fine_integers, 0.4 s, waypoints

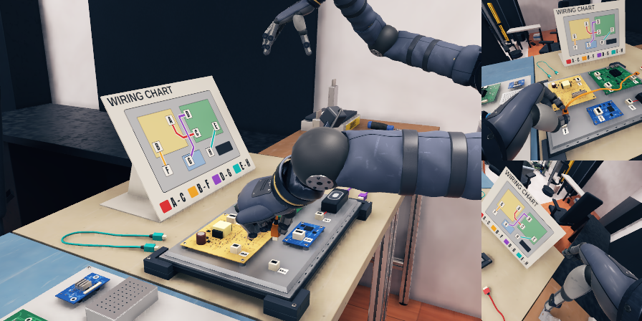R 605 -165 340, 0 0 -100, 100 0 0, 96, tips 15 -12 123, 21 106 124, 4 106 125, -13 107 122, -28 104 102. L 507 443 110, -10 -49 -86, -98 21 0, 1, tips 16 -36 124, 16 -59 126, 6 -45 62, -10 -43 55, -22 -42 51. Camera 383 1068 425, 26 -91 -31, -96 -28 0
60529,-16453,34015,-22208,-22213,-1,9600,1493,-1201,12307,2112,10563,12425,394,10632,12533,-1256,10667,12163,-2816,10435,10223,50702,44330,11011,16980,-20931,4645,64,1608,-3631,12447,1610,-5912,12589,647,-4478,6234,-1014,-4302,5550,-2192,-4180,5085

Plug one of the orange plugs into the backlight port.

60575,-16485,33989,-22205,-22219,3,9600,1492,-1200,12307,2112,10562,12425,393,10631,12533,-1256,10666,12164,-2816,10434,10224,50379,45599,7973,17300,-20202,5091,0,1695,-4865,12067,1785,-4689,12175,643,-4485,6235,-1039,-4350,5590,-2155,-4179,5099
